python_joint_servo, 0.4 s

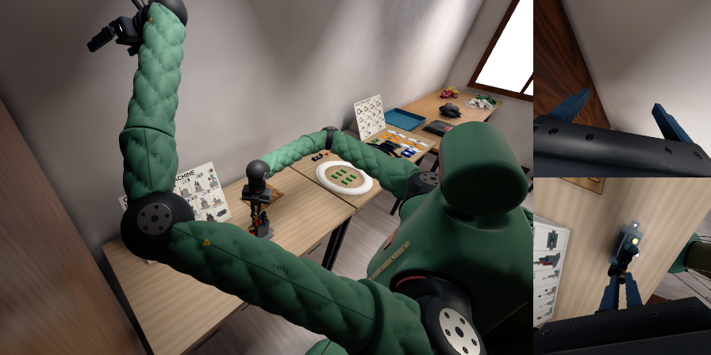R joints 80 43 -82 121 -96 95 -29, 644 -109 193, 0 0 -100, -96 -28 0, 12. L joints 109 18 -67 71 42 -90 37, 1007 77 788, 87 18 -47, 7 -97 -24, 110. Torso joints 748. Base. Camera 297 570 950, 33 -73 -60, -89 -46 6
right.servo_j([1.404, 0.751, -1.437, 2.113, -1.676, 1.653, -0.510])
right.gripper.move(0.012)
left.servo_j([1.895, 0.322, -1.164, 1.241, 0.736, -1.567, 0.649])
left.gripper.move(0.110)
torso.move(0.748)
base.move(0.000, 0.000, 0.000)

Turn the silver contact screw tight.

right.servo_j([1.389, 0.749, -1.419, 2.113, -1.684, 1.665, -0.122])
right.gripper.move(0.000)
